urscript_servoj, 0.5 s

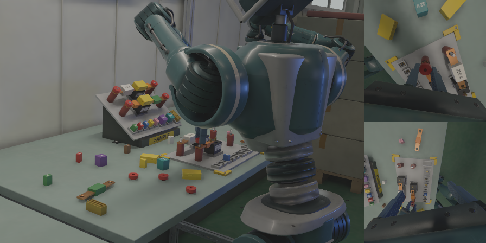R joints 120 73 -95 120 -70 106 -72, 348 -315 261, 0 0 -100, -85 -53 0, 110. L joints 116 -12 -122 91 -59 57 151, 363 -102 84, 0 1 -100, 91 -42 0, 29. Torso joints 372. Base. Camera -612 906 480, 71 -67 -24, -67 -74 7
servoj([2.1010, 1.2731, -1.6659, 2.0931, -1.2287, 1.8463, -1.2650]) # right
rq_move(0) # right
servoj([2.0286, -0.2061, -2.1272, 1.5803, -1.0351, 0.9900, 2.6324]) # left
rq_move(188) # left
set_torso([0.372])
set_base([0.000, 0.000, 0.0000])

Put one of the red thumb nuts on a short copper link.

servoj([2.1006, 1.2735, -1.6661, 2.0926, -1.2291, 1.8461, -1.2659]) # right
servoj([2.0143, -0.2145, -2.1410, 1.5755, -1.0447, 0.9753, 2.6364]) # left
rq_move(255) # left
